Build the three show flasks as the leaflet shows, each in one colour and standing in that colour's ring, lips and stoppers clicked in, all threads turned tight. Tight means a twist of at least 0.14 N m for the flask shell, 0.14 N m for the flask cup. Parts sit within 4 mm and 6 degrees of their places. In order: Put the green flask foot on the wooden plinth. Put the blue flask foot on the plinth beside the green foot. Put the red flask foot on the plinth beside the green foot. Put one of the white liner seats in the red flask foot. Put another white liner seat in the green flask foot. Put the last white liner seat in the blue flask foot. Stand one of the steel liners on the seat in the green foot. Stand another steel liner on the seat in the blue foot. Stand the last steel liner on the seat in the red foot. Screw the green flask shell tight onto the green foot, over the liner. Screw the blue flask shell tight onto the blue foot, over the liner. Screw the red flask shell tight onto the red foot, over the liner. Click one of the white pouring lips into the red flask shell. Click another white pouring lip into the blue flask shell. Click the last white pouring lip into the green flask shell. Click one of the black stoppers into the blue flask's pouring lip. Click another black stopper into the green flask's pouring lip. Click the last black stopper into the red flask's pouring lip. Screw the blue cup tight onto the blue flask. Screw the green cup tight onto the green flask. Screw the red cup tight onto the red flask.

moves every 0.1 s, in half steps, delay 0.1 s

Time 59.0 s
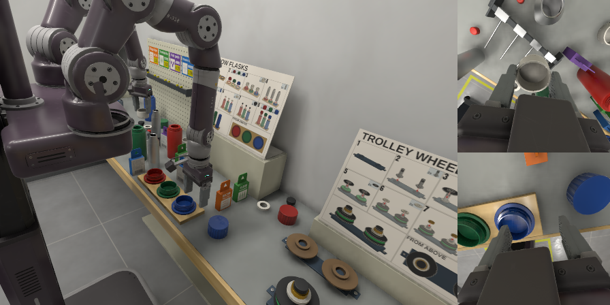C527 R492630414499600501566502425077e486503409 L411605541503599511594501466053e398486505

R576500426 L551466403498528500500
R565500438 L551470401498530500500
R550502453 L551472399498532500500
R531500472 L546478397498536500500
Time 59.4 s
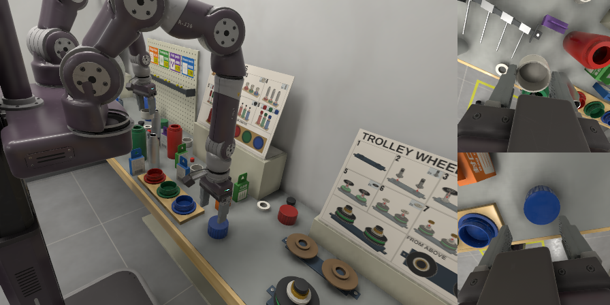C527 R506631399499600501566501425077e499504396 L422598521505599510585501448053e404477492

L542482396498538498500
L540488398498538498500
L539494400496538500500
L537504402498540500500
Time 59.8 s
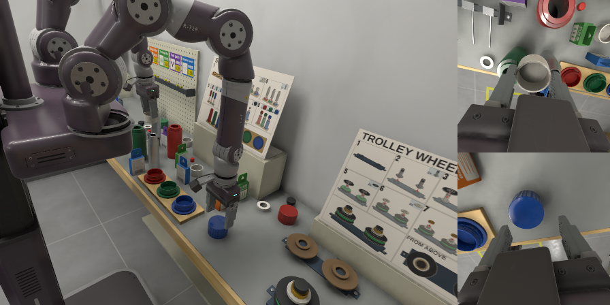C527 R510631395500600500566500425077e502504393 L431594500508599508569501428053e410471479

L533514402498540500500
L531526406498540500500
L527536406498538500500
L525548410500536498500
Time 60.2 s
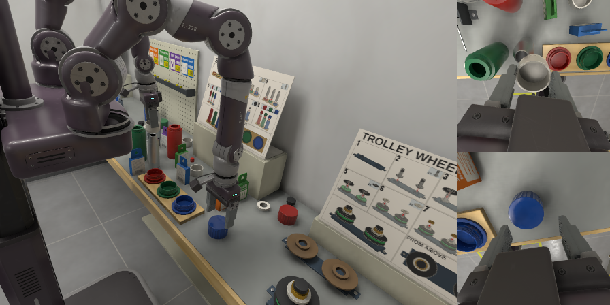C527 R510631395500600500566500425077e501504393 L438597481509599505546500411053e417473469

L521556417500534498500
L516566433500528500500
L511574451498522500500
L504572470498514498500
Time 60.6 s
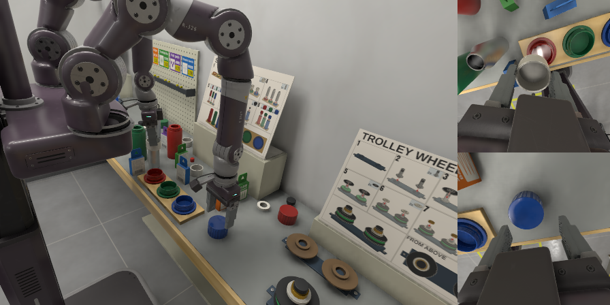C527 R510631395500600500566500425077e501504393 L443609464510599503524501403053e429483460

L501562486
L498538496
L496514498
hold
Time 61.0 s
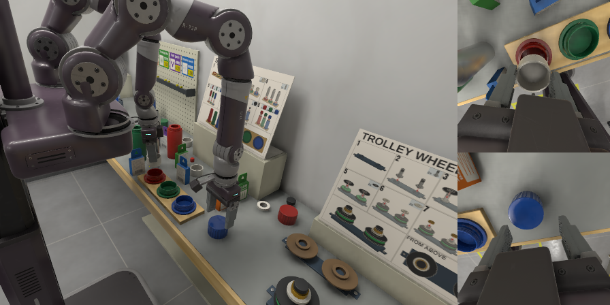C527 R511631395500600500566500425077e501504393 L444622460510599502518500402053e436495459

hold
L498500500
hold
hold
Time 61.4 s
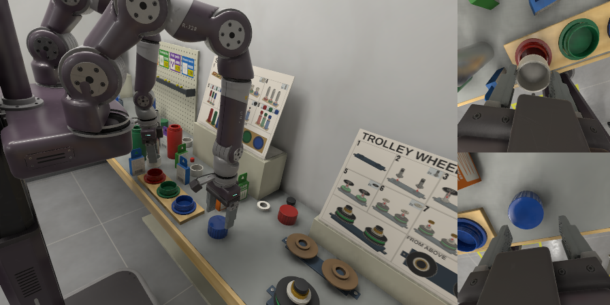C527 R510631395500600500566500425077e501504393 L444622460510599502518500402053e436495459

R496498502
hold
hold
hold
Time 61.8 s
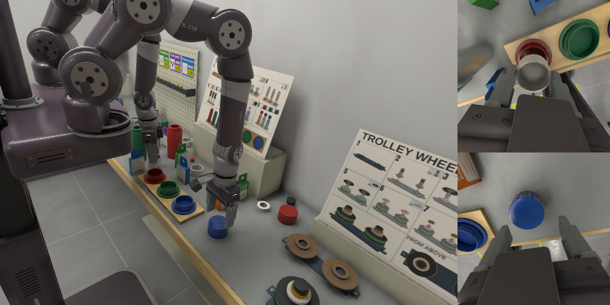C527 R510631395500600500566500425077e501504393 L444622460510599502518500402053e436495459

L500520500500502500500
L502542498
L502548498
L500540500
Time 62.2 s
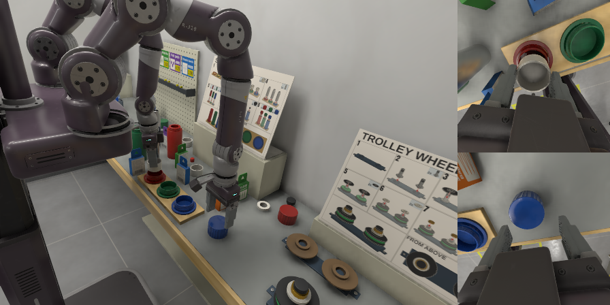C527 R510631395500600500566500425077e501504393 L445628460510599502517500402053e438500459

L498534500
L498530500
L498526500
L498520500
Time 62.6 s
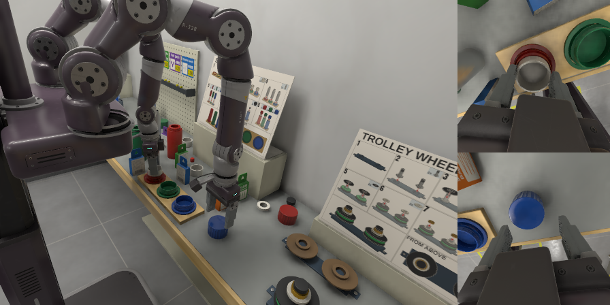C527 R510631395500600500566500425077e501504393 L445635460510599502517500402053e441508459

L498510500
L496502500
hold
hold
L498498500
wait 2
